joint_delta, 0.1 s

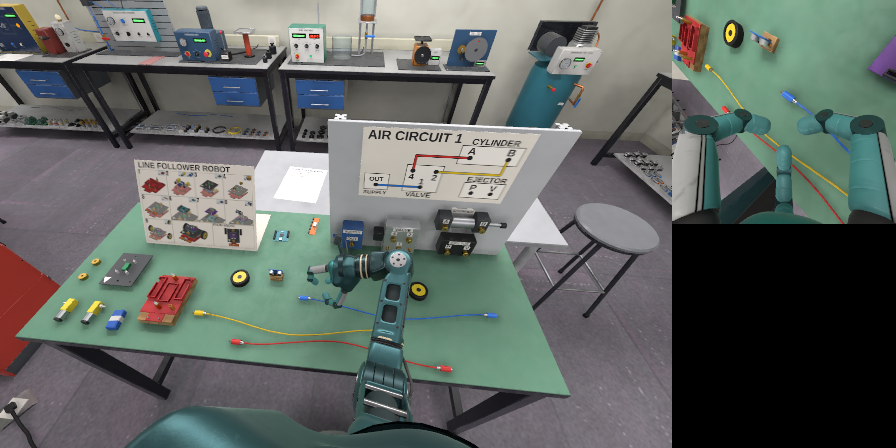R joints -25 24 81 78 -100 103, 370 346 100, -31 50 -81, 43 -68 -59, 34, tips 0 -26 136, 22 13 136, -22 13 136. Torso joints 716. Base. Head 41 46. Camera 92 53 772, 53 45 -72, 65 -76 0

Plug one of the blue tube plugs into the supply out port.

R478530402489512432501t500499500i500500500m500500500 B500500500
